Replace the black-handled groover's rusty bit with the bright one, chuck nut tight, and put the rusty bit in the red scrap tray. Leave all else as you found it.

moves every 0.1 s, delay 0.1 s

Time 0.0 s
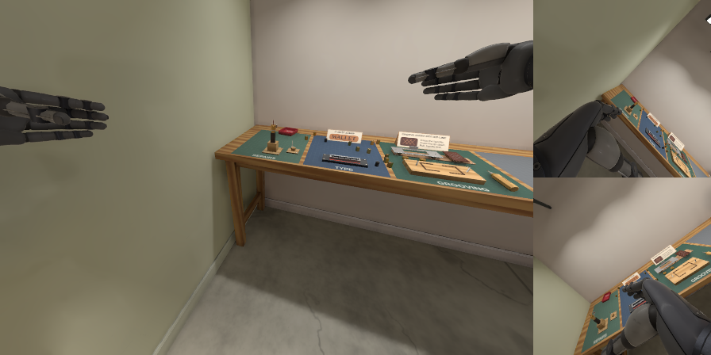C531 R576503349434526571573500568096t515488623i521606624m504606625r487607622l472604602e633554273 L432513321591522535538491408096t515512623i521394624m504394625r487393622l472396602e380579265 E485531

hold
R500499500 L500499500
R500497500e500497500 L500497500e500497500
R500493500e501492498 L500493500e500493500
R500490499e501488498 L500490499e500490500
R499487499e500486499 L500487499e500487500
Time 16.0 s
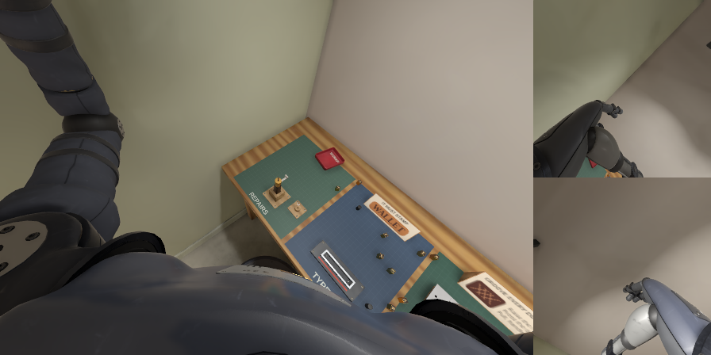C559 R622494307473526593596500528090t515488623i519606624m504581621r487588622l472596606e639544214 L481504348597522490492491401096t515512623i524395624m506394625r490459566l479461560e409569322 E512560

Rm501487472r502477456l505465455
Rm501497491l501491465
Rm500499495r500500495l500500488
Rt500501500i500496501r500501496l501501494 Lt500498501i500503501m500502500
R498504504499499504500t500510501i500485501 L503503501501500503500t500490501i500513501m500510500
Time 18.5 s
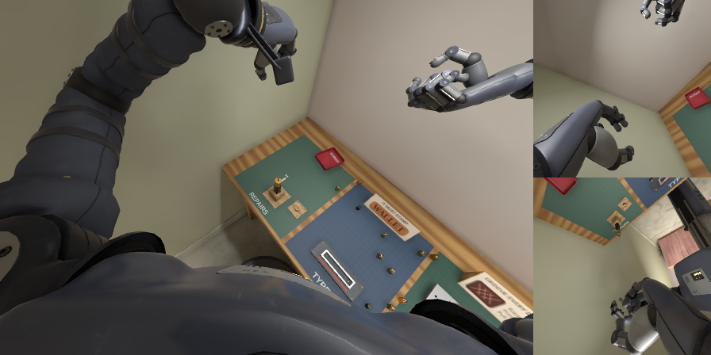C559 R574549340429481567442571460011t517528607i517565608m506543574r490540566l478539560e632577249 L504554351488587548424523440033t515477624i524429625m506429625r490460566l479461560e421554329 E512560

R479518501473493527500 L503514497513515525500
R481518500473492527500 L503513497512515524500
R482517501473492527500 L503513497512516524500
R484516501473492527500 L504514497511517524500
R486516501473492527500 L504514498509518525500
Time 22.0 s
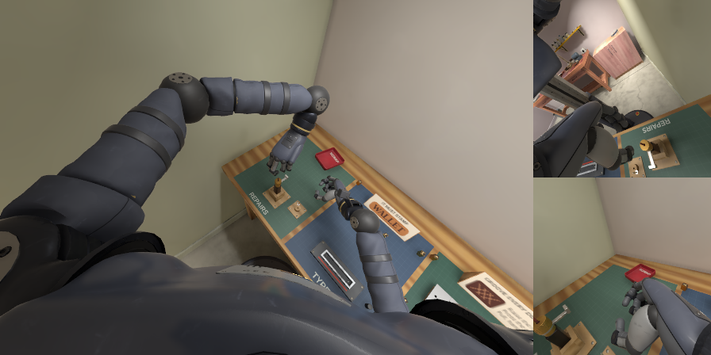C559 R550654329437568537550500587011t517528607i518566608m506543574r490540566l478539560e575628210 L512623335500600500566501575033t515477624i524429625m506429625r490460566l479461560e459559332 E512560

L500530498e503513497
L499535499e504517496
L499531499
L500521500
L500510500
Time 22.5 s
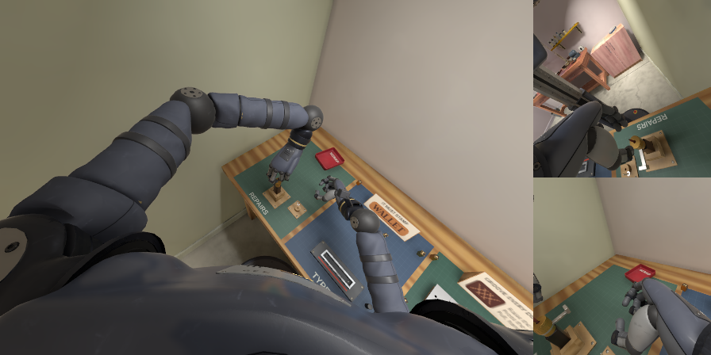C559 R550654329437568537550500587011t517528607i518566608m506543574r490540566l478539560e575628210 L512638335500600500566501575033t515477624i524429625m506429625r490460566l479461560e461566331 E512560

L500503500
hold
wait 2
L500508500
L500516500
L500518499
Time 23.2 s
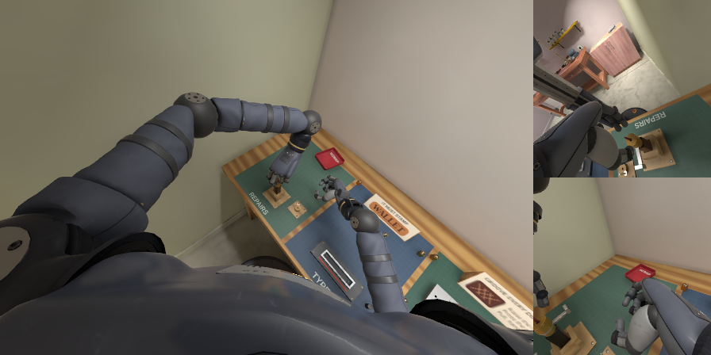C559 R550654329437568537550500587011t517528607i518566608m506543574r490540566l478539560e575628210 L512642335500600500566500575033t515477624i524429625m506429625r490460566l479461560e462568330 E512560

L500515500
L500509500
L500503500
hold
hold
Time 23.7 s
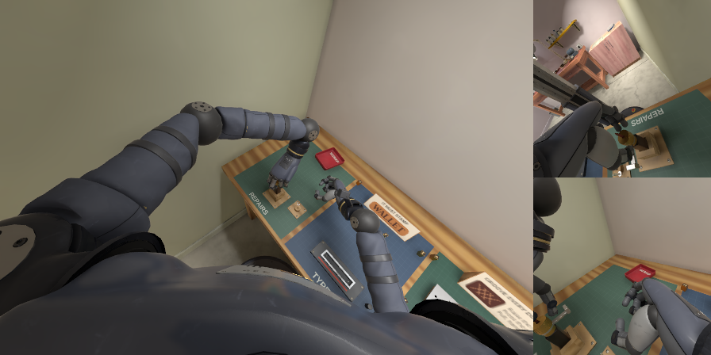C559 R550654329437568537550500587011t517528607i518566608m506543574r490540566l478539560e575628210 L512649335500600500566500575033t515477624i524429625m506429625r490460566l479461560e464572329 E512560

Lt500496500i500504500m500504500
Lm500505500
Lt500496500i500504500m500505500
Lt500496500i500504500m500505500
L500500500500499500500i500504500m500505500
Lt500497500i500504500m500505500
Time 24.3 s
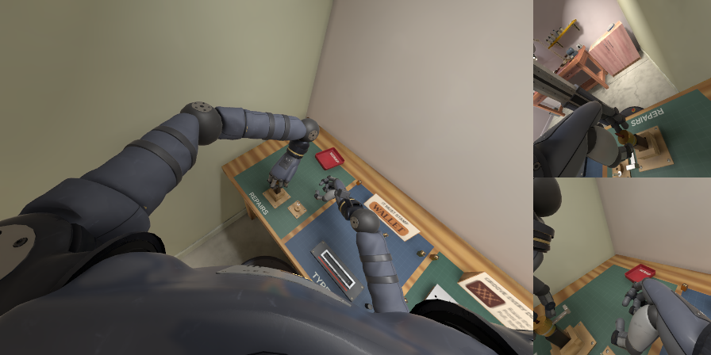C559 R550654329437568537550500587011t517528607i518566608m506543574r490540566l478539560e575628210 L512649335500600500566500575022t515472624i524434625m506435625r490460566l479461560e464572329 E512560

L500500500500499500500t500501500i500505500m500501500
L500500500500498500500i500505500
L500500500500494500500i500505500
L500500500500489500500t500498500i499500500m500502499
L500500500500479500500t501488498i499503499m500506498r500500499l500500499e489501502
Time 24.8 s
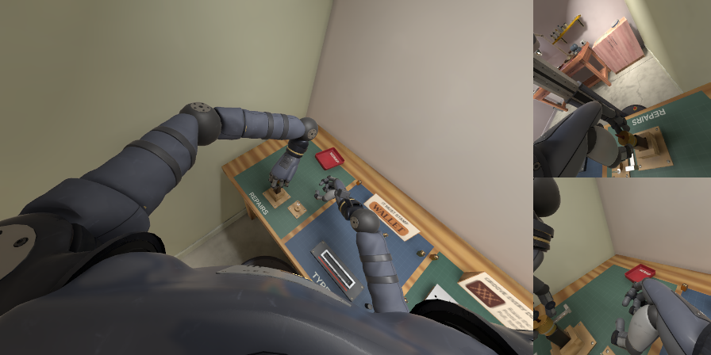C559 R550654329437568537550500587011t517528607i518566608m506543574r490540566l478539560e575628210 L512649335500600500561500580020t515474624i524440626m506437626r490460566l479461560e463573329 E512560

L499500500500469500500t502483496i499505498m500508497r500500497l500500497
L499500500500459500500t502484495i499507497
L500500500500452499500t503482494i498509496m500511495r500500497l501500497e461506501
L501500499500448499500t506480493i498510496m499512494r500500497l501500498
L501499499500447500500t508478492i497511496m499514494l501500498e451503497
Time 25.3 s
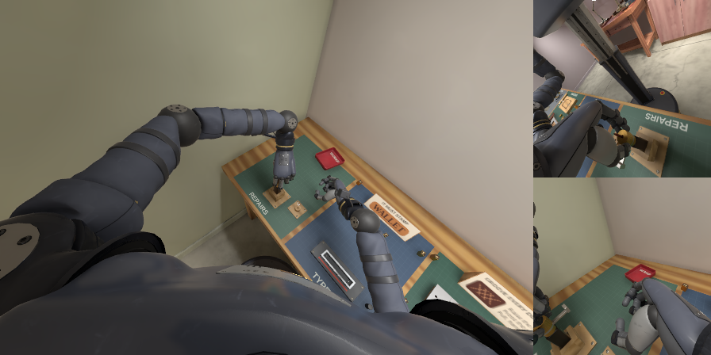C559 R550654329437568537550500587011t517528607i518566608m506543574r490540566l478539560e576628210 L512649335500600500494500600016t511470624i524440625m507437625r491460562l479461556e450575329 E512560

L500499500500448500500t508474491i497512496m499515494r500500497l500500498
L500500500500448500500t506472489i497514495m500515493l500500498
L499500500501448500500r499500497l500500498e455495491
L499500500501450500500i497516494l500499498e462484494
L499500500500458500500t503472489r499499498
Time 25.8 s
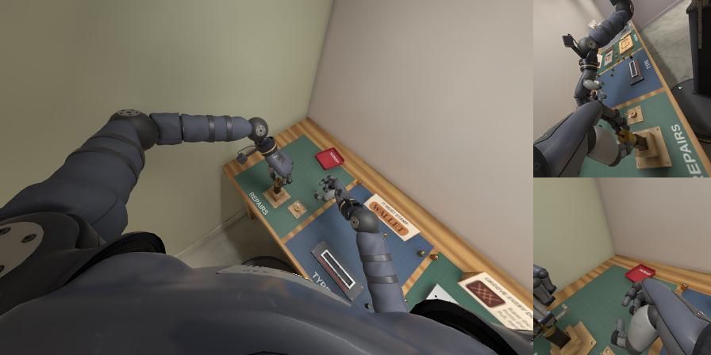C559 R550654329437568537550500587011t517528607i518566608m506543574r490540566l478539560e575628210 L512649335499600500413499549016t516469624i524439625m507438625r490460559l479461553e425575326 E512560

L499500500500466500500e484483499
L499500499500470500500l500499499e488491498
L499500498500470500500e485512490
L500500498500468500500t503474490i498514495m499514494r500499499l500499499e484534481
L499500500500467500500l500499499e487545475
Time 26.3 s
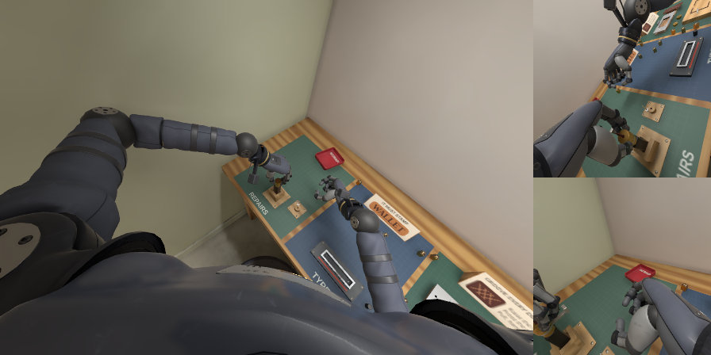C559 R550654329437568537550500587011t517528607i518566608m506543574r490540566l478539560e575628210 L512649334500600499401500488016t516470624i524440625m507438625r490459557l478459551e414572323 E512560

L499500500501463501500t503472489i497515494m499515493r500498499e495551471
L500500500501455501500
L500500501500449501500
L500500501500447501500
L500500500501446501500
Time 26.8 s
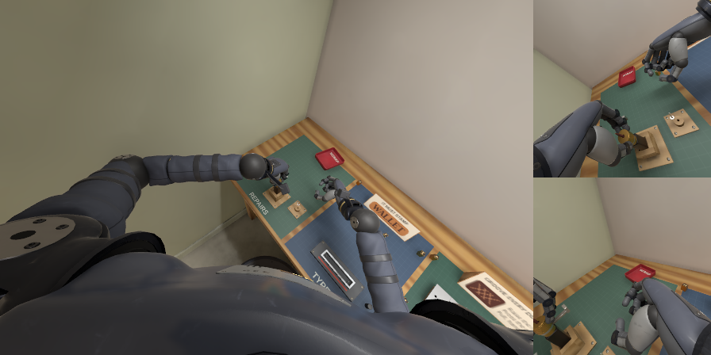C559 R550654329437568537550500587011t517528607i518566608m506543574r490540566l478539560e575628210 L512649335500600499440500420015t516469624i524440625m507438625r490457556l478458551e414596310 E512560

L500500500501446501500
L499500500500450501500e547526489
L499500499500459501500
L500500499500471501500
L500500499500486501500
